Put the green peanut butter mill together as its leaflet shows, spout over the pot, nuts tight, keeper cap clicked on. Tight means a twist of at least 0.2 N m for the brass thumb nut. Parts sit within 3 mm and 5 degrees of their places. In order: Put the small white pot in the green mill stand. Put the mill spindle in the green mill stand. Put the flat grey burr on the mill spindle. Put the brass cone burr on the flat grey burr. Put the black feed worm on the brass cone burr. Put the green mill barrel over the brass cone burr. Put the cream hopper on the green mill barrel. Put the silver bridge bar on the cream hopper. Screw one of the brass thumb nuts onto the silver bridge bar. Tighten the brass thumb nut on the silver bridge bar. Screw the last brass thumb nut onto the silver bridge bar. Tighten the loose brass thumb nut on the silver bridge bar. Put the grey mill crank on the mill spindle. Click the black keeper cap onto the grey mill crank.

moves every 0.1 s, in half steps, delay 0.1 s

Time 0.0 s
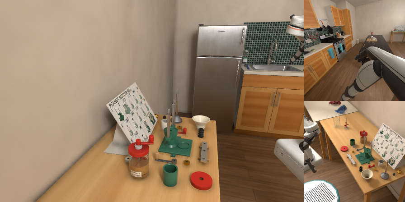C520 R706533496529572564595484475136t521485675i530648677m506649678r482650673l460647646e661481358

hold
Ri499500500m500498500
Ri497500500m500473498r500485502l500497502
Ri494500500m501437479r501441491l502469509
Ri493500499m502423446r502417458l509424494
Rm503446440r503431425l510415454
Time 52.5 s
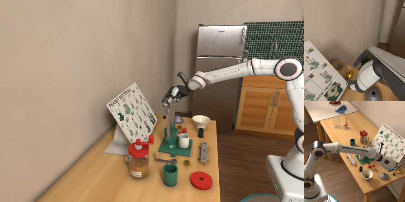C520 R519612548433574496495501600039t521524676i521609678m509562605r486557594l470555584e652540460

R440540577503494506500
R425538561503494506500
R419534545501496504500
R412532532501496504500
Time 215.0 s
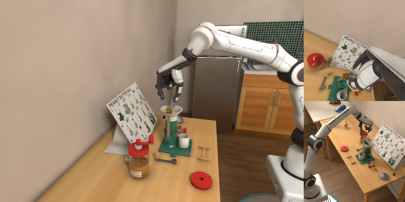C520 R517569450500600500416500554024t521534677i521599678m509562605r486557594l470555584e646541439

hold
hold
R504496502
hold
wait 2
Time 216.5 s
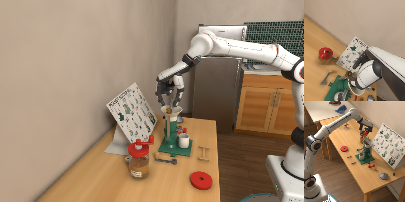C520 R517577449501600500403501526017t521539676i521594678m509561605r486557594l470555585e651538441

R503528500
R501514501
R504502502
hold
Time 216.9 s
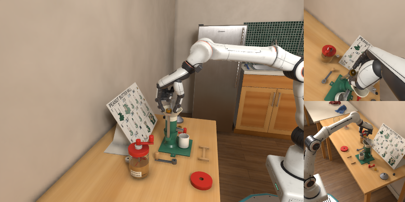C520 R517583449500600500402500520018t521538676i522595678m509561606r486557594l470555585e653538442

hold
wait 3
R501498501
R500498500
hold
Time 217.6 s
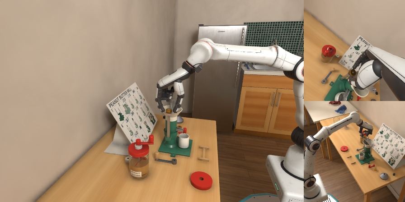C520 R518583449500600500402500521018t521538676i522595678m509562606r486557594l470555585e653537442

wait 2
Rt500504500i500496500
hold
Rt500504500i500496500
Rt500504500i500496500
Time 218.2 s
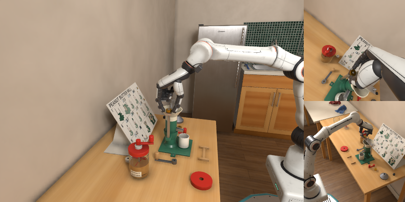C520 R517583449500600500402500521013t522541676i522591678m509561605r486557594l470555585e653538442

Ri500496500
Rt500498500i500496500
Rt500501500i500499500
Rt501513497i502488497m500500498r500500498l501501498
Rt502526492i504477491m500499495r500500496l501501496
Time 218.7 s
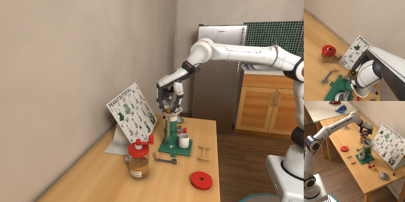C520 R517583449500600500402500521012t521542677i522588678m509561605r486557594l470555585e653538442

Rt503533488i505469487r500500496
Rm500500495r500500496l501501496
Ri505469488m500500495r500500496l501501496
Rr500500496
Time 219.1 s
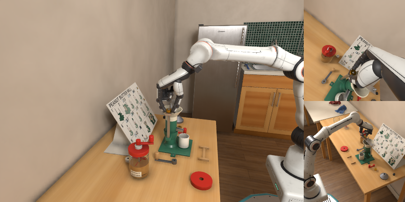C520 R517583449500600500402500521007t521545676i522586677m509561600r486557590l470556581e653538442

Rm500500496r500501496l500501497
Rt504532488m500500496r500501496l500500497
R503498503500508500500m500500496r500501496l500501497
R503498503500524500500m500500496r499501496l500501497
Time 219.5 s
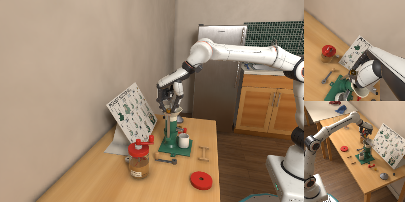C520 R517583449500600500402500521007t521545676i522586678m510561595r486558584l470558576e653538442

R501498501500536500500
R503498503501538499500m499501497r499502498l500501498
R503498503501530499500
Rt509532489i506470488m500502498r500502499
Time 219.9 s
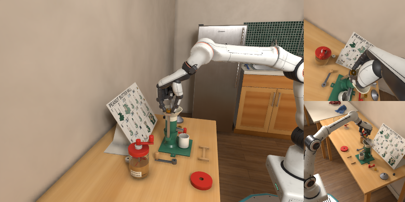C520 R517583449500600499409500542008t518545676i522586678m510562591r486559581l469559573e652538440

hold
hold
hold
hold
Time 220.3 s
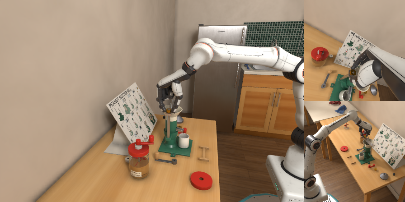C520 R517583449500600500412500547008t519545676i527586678m510564589r486560580l469559572e651538440

R503498503500516500500t508527492i499476491m500501499r499502498l500501499
R503498503500530500500t509519495i498483494m500501497r499501497l500501498
R504498502500522500500t509515496i498488496m500501499r500501498
R505498506501510499500t505517495i501484495l501500500
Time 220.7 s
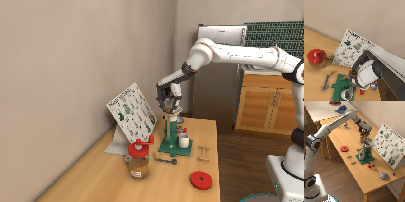C520 R517583449500600499419500558009t522545676i523586678m510565587r485561578l468560571e649539439

Rt505521493i502481493m500500502r500500501l501499501
Rt505524492i503477492
Rt506527490i503474490
Rt506530489i504472489
Rt506532488i504470488l500500501
hold
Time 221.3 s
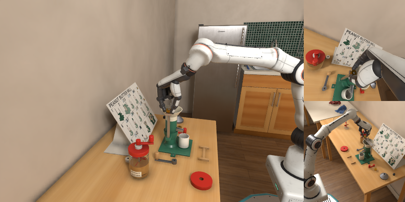C520 R517583448500600500420500559008t522546676i523586678m510565588r486561579l469560571e649539438

R503498503500500500500
hold
hold
hold
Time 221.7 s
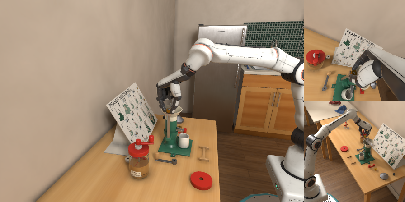C520 R517583448500600499419500559008t522546676i522586678m510565588r486561579l468560572e648539438

Rt506527491i504475491
Rt503511497i502489497
Rt500499500i500501500
Rt500499500
Rt500499500i499502500
R504498502t500499500i499501500
Rt500496500i499504500m500500501r500500501
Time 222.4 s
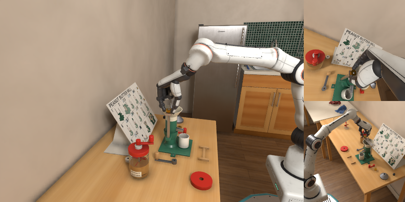C520 R517583449500600500420500559012t522543677i522589678m510565588r486561579l468560572e648539438

Rt500493500i500508500m499501505r500499502l500499502
Rm499499507r500497509l501497507
Rt500497500i500504500m500497511r500498506l502497509
Rm500498507r500496506l501499505
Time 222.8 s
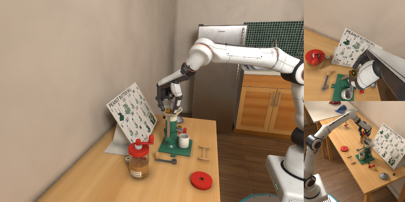C520 R517583449500600500420500559023t521536677i522597678m509564595r486559585l469557577e648539438

Rm500501505r500497505l500501504
Rm500500503l500500502
Rm500500503r500500503l501500502
Rm500500503r500501502l501499501
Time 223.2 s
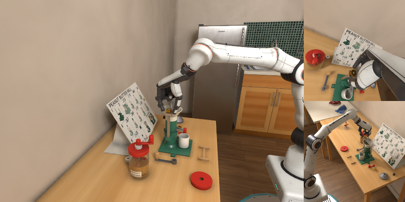C520 R517583449500600500420500559022t521536677i522597678m509562602r486555591l469557582e648539438

Rt500498500i500502500m499500503r500501502l501499502
Rt500497500r500501502
hold
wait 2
R504486504
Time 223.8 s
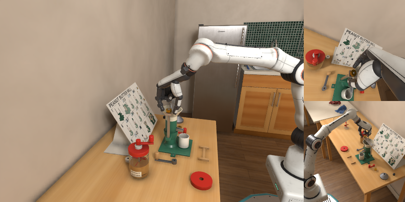C520 R517583449500600500420500559026t521533677i522599678m508562605r486557594l470556584e648539438

R505470506
R505452506
R504444504
R504450502
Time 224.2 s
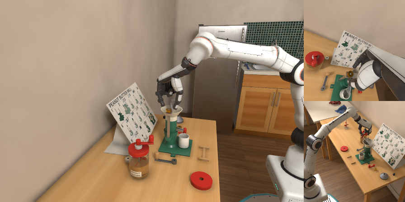C520 R517576449500600500420500559026t521533677i522599678m508562605r486557594l470556584e647540438

R503460500
R503478500
R501492501
hold
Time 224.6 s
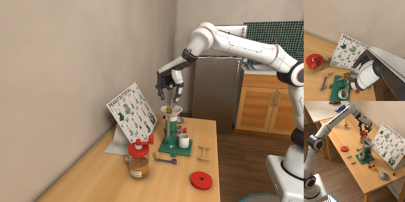C520 R518570449500600500420500559026t521533677i522599678m508562605r486557594l470556584e645541438

hold
R488498519500498500500t500501500
R471500540499494501500i499500500
R456508565499488501500
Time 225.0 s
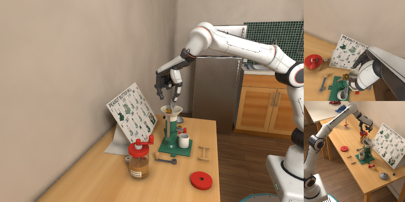C520 R515570452500600500419500558026t521533677i522599678m508562605r486557594l470556584e643542439

R449510580499484501500
R454518594499480501500
R469528599499476501500
R492536603500470503500
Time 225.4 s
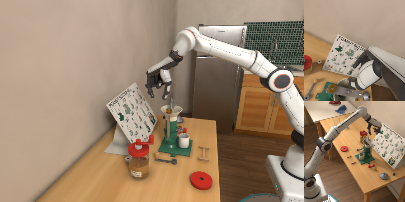C520 R505574470501600499412501547025t521534677i521599678m508562605r486557594l470556584e632549446

R510542599501468504500
R527552595500468503500
R538560585498468504500
R547568571498472504500
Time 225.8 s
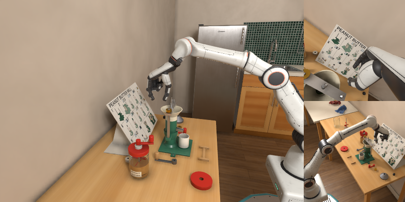C520 R508584490501600500403501524025t521534677i521599678m508562605r486557594l470556584e634549455

R556574560500478503500
R565578547501486501500
R569580537500492500500
R571580533500494500500
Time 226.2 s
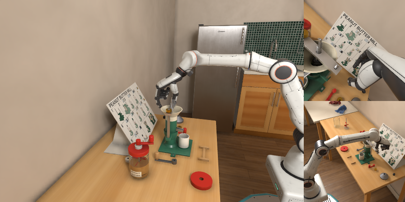C520 R520601502500600500400500509025t521534677i521599678m508562605r486557594l470556584e645543459

R568578530500496500500
R570576528500496500500
R564568525500496500500
R552554521
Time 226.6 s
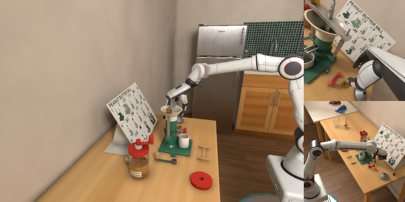C520 R535618509499600500400499505025t521534677i521599678m508562605r486557594l470556584e655539458

R533536513500498497500
R517518506
hold
hold
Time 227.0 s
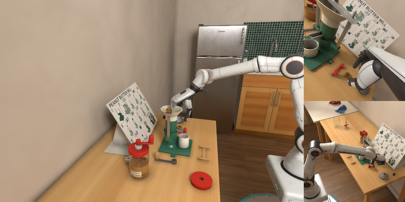C520 R541626511500600500400500504025t521534677i521599678m508562605r486557594l470556584e657538458

Ri500499500
hold
hold
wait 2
R502498496
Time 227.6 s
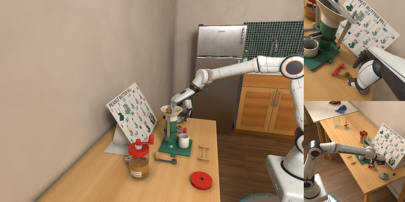C520 R541625511500600500400500504025t521534677i522599678m508562605r486557594l470556584e657538458

hold
hold
hold
R501512499
R500526500
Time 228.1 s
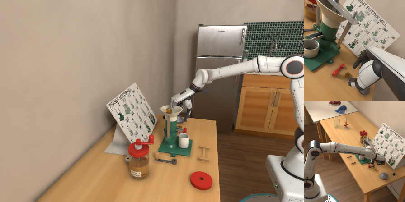C520 R541625511500600500400500504025t521534677i522599678m508562605r486557594l470556584e657538458

R501536501
R503538500500500503500
R503534500
R501524499
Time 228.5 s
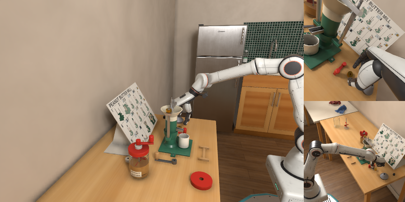C520 R541633511500600500400500503025t521534677i522599678m508562605r486557594l470556584e656539459

R501510499
hold
hold
hold
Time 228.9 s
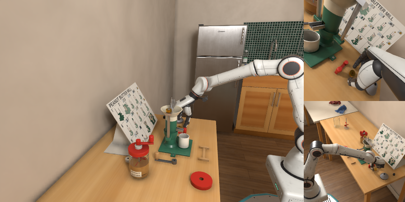C520 R541636511499600500400499503025t521534677i522598678m508562605r486557594l470556584e655539460

R501502499
R501504499
R501506499
R501504501
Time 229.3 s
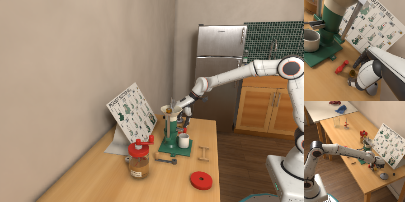C520 R541637511499600500400499503025t521534677i522598678m508562605r486557594l470556584e655539460

R503504500
R501504499
R501498499
hold
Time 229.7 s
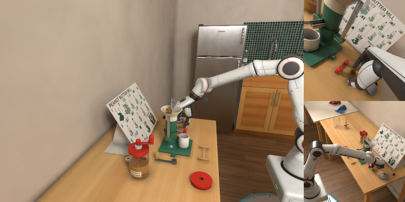C520 R541638511499600500400499504025t521534677i522598678m508562605r486557594l470556584e655539460

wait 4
Rt500502500i500498500
Rt500505500i500495500
hold
Rt500504500i500494500
Rt500504500i500494500
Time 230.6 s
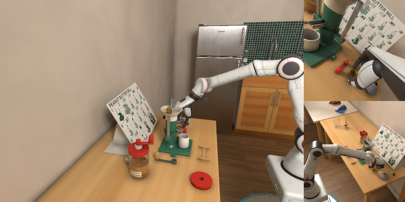C520 R540638511499600500400499504019t521538677i522595678m508562605r486557594l470556584e655539460

Rt500504500i501494500
Rt500504500i501493500
Rt500504500i501493500
Rt500499500i500496499
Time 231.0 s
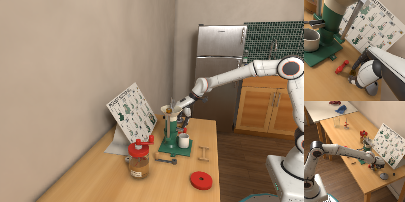C520 R540638511499600500400499504012t522542677i523589679m508562605r486557594l470556584e655539460

Rt500505498i500493497m500500499r500501499l500500499
Rt501513496i501487495m501500495r500501496l500500496
Rt502521494i502483494r500500496l501501496
Rm500500495r500500496l501501496
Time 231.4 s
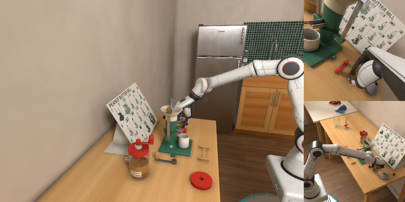C520 R541638511499600500400499503010t521542676i522586678m509563603r486557592l469556583e655539460

Rt502519495m500500496r500500496l501501497
Ri503483495m500500496r500500496l501501497
Rm500500496r500501496l500501497
Rm500500496r500501496l500501497
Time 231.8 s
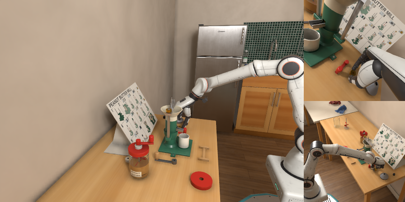C520 R541638511499600500400499503009t521543676i522586678m509563597r486557587l470557578e655539460

R501496499m500500496r500501496l500501497
R501482499m500500496r499501496l500501497
R501460499m500500496l500501497
R500446497m500501497r499502498
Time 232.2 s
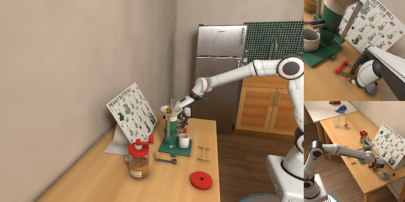C520 R540637511499600500400499504009t521544676i523586678m509563592r486558582l469559574e655539460

R499444493500502500500
R499446490501504499500
R499448487501504499500r500502499
R495440483500506500500
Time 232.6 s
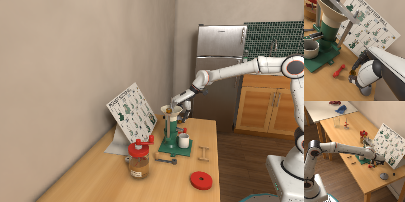C520 R540625509499600500400499505010t521544676i523586678m509564590r486560580l469559572e658537457

R491430478499510499500
R490414471500514500500
R489404464500520500500
R487396460500522500500
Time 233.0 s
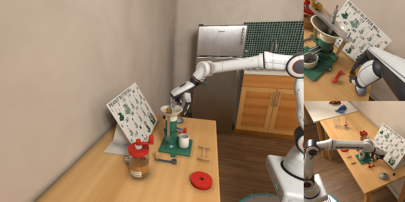C520 R538610505500600500401500513010t521544676i523586678m509564589r486561579l469559572e661536454

R485396460501522499500
R483398455501524499500
R479402451501524499500
R475408447501526499500
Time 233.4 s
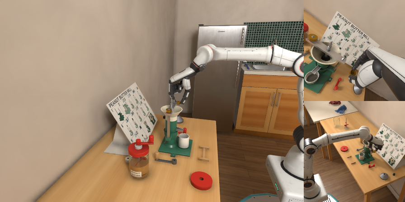C520 R535588496500600500405500531010t521544676i523586678m509564589r486561579l469559572e662535449

R473414441499528499500
R477438448499530499500
R480466461500532500500
R490504477500522500500
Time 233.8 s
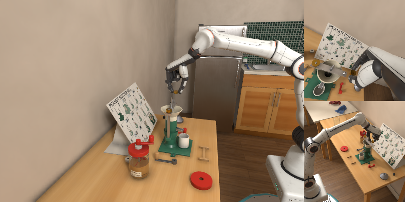C520 R529570484500600500414500551010t521544676i523586678m509564589r486561579l469559572e656537447

R496530490499510499500
R500530497
hold
hold
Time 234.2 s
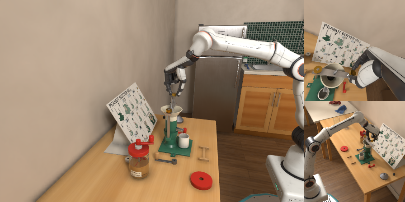C520 R527574481500600500420500560010t521544676i523586678m509564589r486561579l469559572e655537446

hold
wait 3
R504500502
hold
R503498503
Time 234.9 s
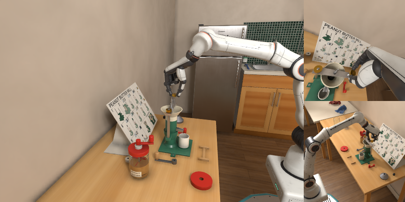C520 R527574481500600500420501560010t521544676i523586678m509564589r486561579l469559572e655537446

hold
hold
R501508499503500500500
R501516499
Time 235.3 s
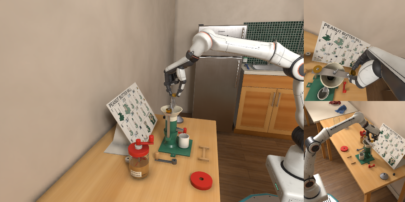C520 R527574481500600500420500560010t521544676i523586678m509564589r486561579l469559572e655537446

R501512499501500501500
hold
hold
hold
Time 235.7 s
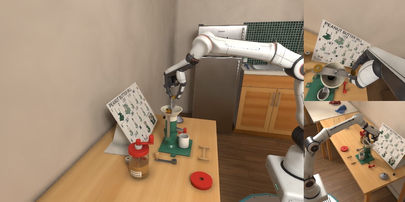C520 R527577481500600501420499560010t521544676i523586678m509564589r486561579l469559572e656537446

R501498501
R501500501
R503504500
R503506500
R503508500
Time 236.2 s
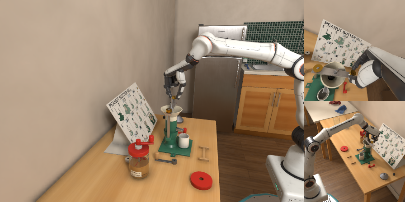C520 R527578481500600501420499560010t521544676i523586678m509564589r486561579l469559572e656537446

R503508500
R503506500
R503506500
R503508500
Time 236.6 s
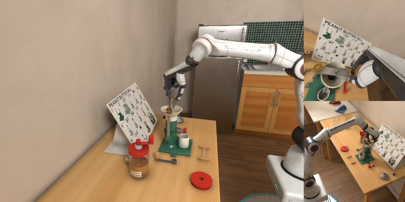C520 R527580481500600501420499560010t521544676i523586678m509564589r486561579l469559572e656536446

R503508500
R503506500
hold
R504496502
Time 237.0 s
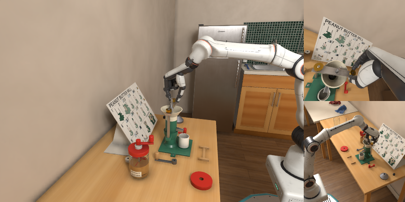C520 R527581481500600501420499560010t522544676i523586678m509564589r486561579l469559572e657536445

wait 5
Rt502512497i501488496
R504498502499500499500t500503499i500497499
R506498500t500499500i500501500
R509498498t500498500i500501500
R513498496t500498500i500501500
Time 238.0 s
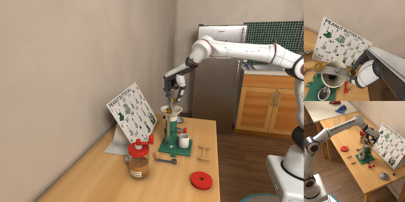C520 R527581481500600500420500560011t522543676i523588679m509564589r486561579l469559572e656536445

R514498492t500497500i500501499
R516498491t500493500i500505499m500500503r500499502l500499502
R519498491t500490500i500508498m500499508r500495505l501496504
R521498499t500493500i499505498m500499508r500499507l501497507
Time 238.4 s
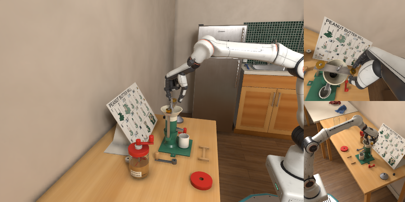C520 R529581480500600500420500560020t522539676i522598679m509564590r486561580l469559572e659536445

R521498508m499500509r500499505l501499504
R524498508m499499507r500500503l501500503
R527498503i500495499m500499506r500501505l500501504
R528498496i500494500m500500503r500501505
